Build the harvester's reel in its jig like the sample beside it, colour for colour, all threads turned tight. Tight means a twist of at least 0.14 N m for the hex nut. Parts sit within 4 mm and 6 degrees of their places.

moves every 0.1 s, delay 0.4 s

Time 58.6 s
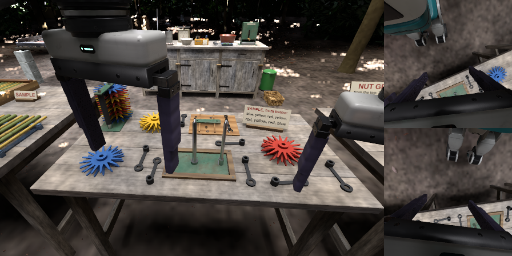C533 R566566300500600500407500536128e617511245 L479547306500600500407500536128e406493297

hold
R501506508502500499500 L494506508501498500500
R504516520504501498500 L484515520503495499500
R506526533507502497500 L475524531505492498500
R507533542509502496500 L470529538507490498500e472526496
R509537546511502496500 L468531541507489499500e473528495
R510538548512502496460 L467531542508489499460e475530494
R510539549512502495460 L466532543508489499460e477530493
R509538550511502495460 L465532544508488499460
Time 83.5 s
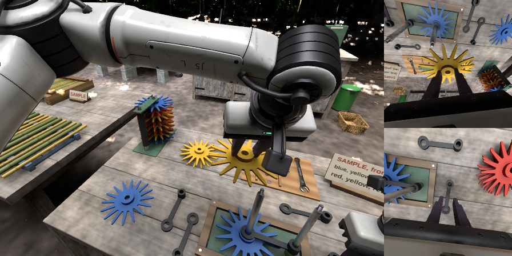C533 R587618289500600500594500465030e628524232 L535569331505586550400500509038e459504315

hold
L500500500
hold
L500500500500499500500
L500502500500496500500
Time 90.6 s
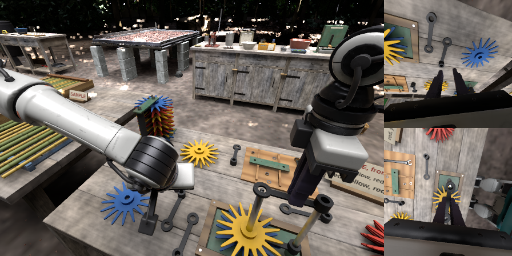C533 R554578308500600500465500406013e601496251 L487603335498587550400500497030e419521319

R500532500
R500539500
R500542500
R500541501
R500537500
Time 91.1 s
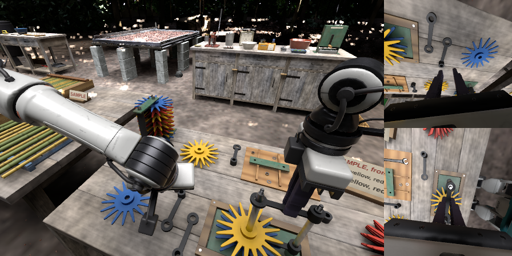C533 R554588308500600500465500406013e601499253 L487603335498587550400500497030e419521319

R500531500
R500524500e497508507
R500517500
R500508500
R500502500
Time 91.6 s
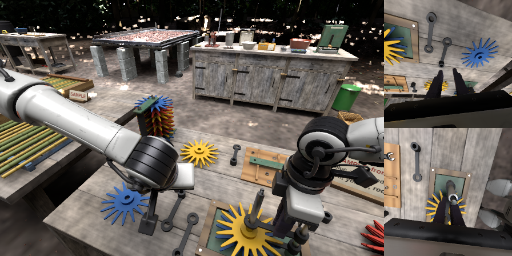C533 R554610308500600500465500406013e601508260 L487603335498587550400500497030e419521319

hold
hold
R500501500500500500513
hold
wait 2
R501492500500500500540
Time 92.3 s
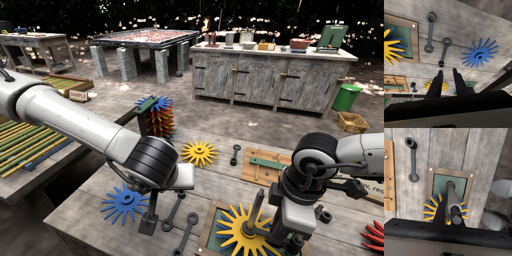C533 R554616308500600500465500406013e600511262 L487604335498587550400500497030e419521319

R502479500
R505464498
R509451496
R513443495
R516441494
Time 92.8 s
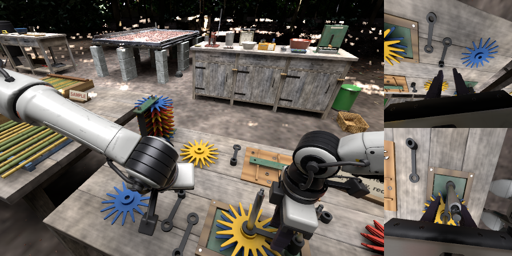C533 R554614308500600500465500406058e600510262 L487604335498587550400500497030e419521319

R524453492499500501500
R537474489500500502500
R548496490501501504500
R553513494502501508500
R554522497503501510500
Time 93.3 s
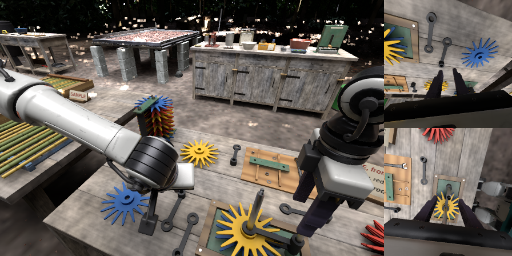C533 R561585305500600501465501406066e606499250 L487604335498587550400500497030e419521319

R555525499504501511500e528530466
R555524500505501511500e524535469
R555523500505501511500e520538474
R555523500505501511500
R554522500505501511500
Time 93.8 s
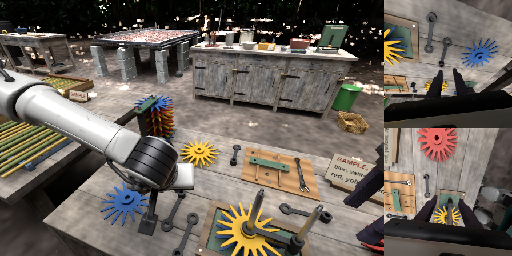C533 R588588302486599505463500407066e623508231 L487603335498587550400500497030e419521319

R552521500505501510500
R548519500504501509500
R540516501504500508500
R531513501503500506500
R521508501502501503500
